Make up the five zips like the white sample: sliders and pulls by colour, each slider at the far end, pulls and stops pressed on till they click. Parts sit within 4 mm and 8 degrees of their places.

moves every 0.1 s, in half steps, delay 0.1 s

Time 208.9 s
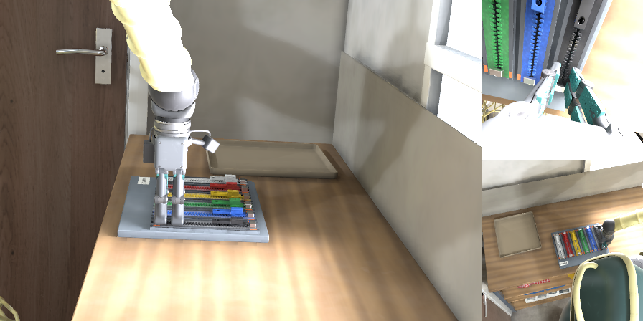C515 R473620594500600501504501400031e448486504

hold
R498490500
R500472500
R504452506500502500500
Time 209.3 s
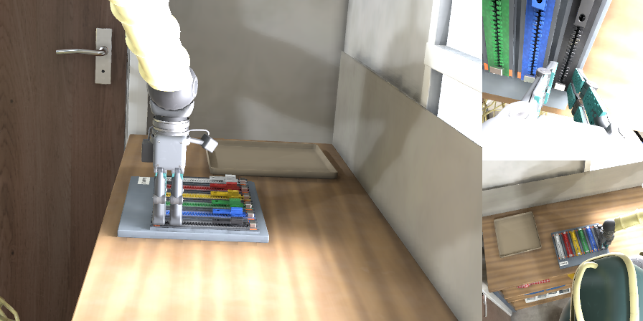C515 R473617594500600500504500400030e446485503

R511434513500504500500
R520420526500508500540
R531414539498514500540e500490502
R545410552498518500540
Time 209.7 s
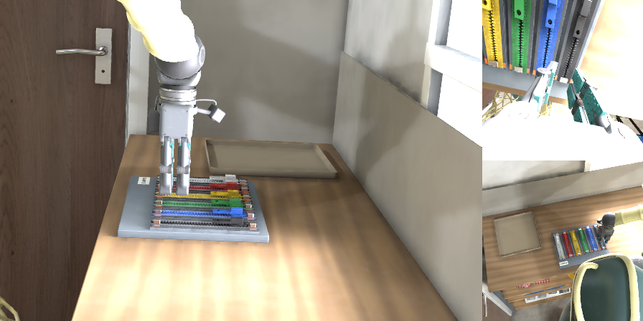C515 R477601599500600500497500400042e443482501

R554412564500520500540
R556416569500520500540
R556420569500520500540
R554428564500516500500
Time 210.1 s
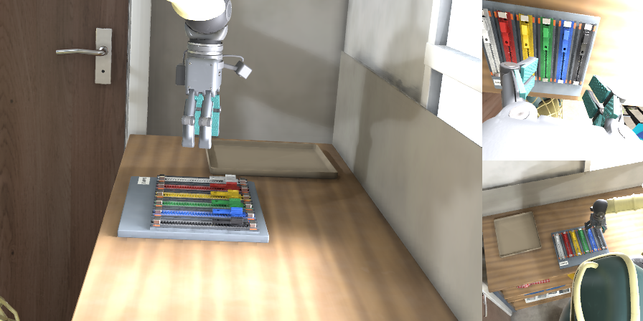C515 R490581614500600500481500402112e450485506

R547440554
R534456543500502500500
R523470530
R513482517
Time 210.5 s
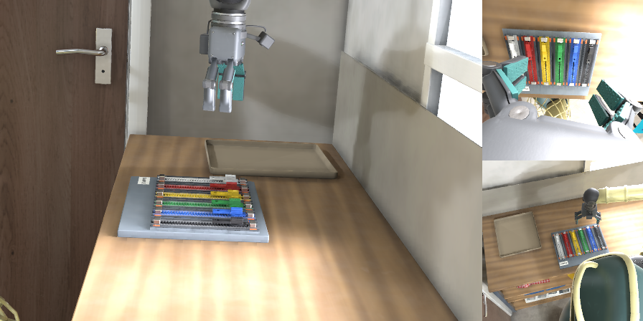C515 R497573622500600500479500402112e458487512

R505492508
hold
hold
hold
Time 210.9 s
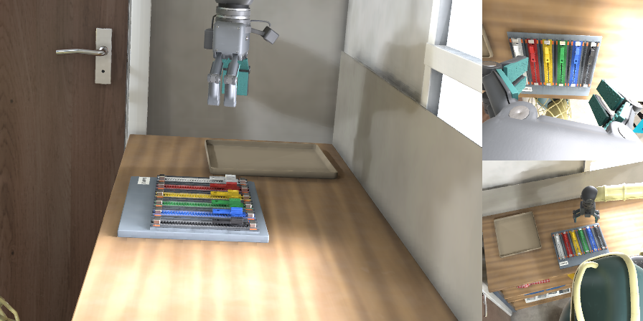C515 R498572623500600500479500402112e459487512

hold
hold
hold
hold
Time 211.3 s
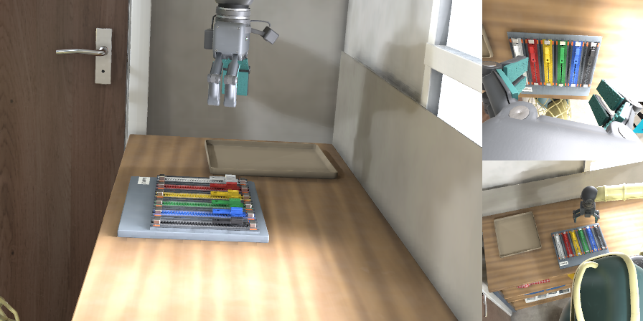C515 R498572623500600500479500402112e459487512

hold
hold
hold
hold
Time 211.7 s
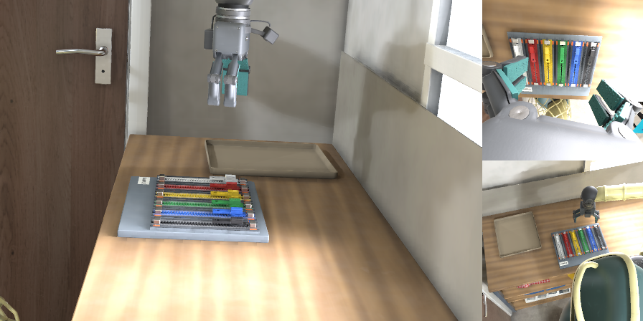C515 R498572623500600500479500402112e459487512

done
